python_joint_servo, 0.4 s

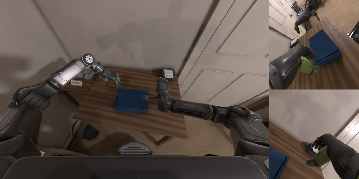R joints 48 44 -83 117 -24 -80 93, 525 -168 914, 62 -10 -78, 77 -9 63, 52, tips 15 3 125, 21 70 125, 4 70 125, -12 71 122, -28 72 109. L joints 63 40 -62 81 99 -77 -60, 504 151 929, 0 0 -100, 6 100 0, 34, tips 15 -22 124, 21 -71 126, 4 -71 125, -12 -72 121, -27 -74 109. Torso joints 449. Base. Head 0 52. Camera 98 0 1411, 61 0 -79, 0 -100 0
right.servo_j([0.838, 0.774, -1.451, 2.046, -0.414, -1.393, 1.626])
right.gripper.move(0.052)
right.move_thumb(0.015, 0.003, 0.125)
right.move_index(0.021, 0.070, 0.125)
right.move_middle(0.004, 0.070, 0.125)
right.move_ring(-0.012, 0.071, 0.122)
right.move_little(-0.028, 0.072, 0.109)
left.servo_j([1.102, 0.690, -1.078, 1.417, 1.736, -1.341, -1.050])
left.gripper.move(0.034)
left.move_thumb(0.015, -0.022, 0.124)
left.move_index(0.021, -0.071, 0.126)
left.move_middle(0.004, -0.071, 0.125)
left.move_ring(-0.012, -0.072, 0.121)
left.move_little(-0.027, -0.074, 0.109)
torso.move(0.449)
base.move(0.000, 0.000, 0.000)
head.move(-0.001, 0.909)

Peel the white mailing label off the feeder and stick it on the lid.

right.servo_j([0.776, 0.846, -1.470, 1.746, -0.821, -1.201, 1.983])
right.gripper.move(0.033)
right.move_thumb(0.015, 0.019, 0.124)
right.move_index(0.021, 0.067, 0.124)
right.move_middle(0.004, 0.068, 0.124)
right.move_ring(-0.012, 0.070, 0.122)
left.move_ring(-0.012, -0.073, 0.122)
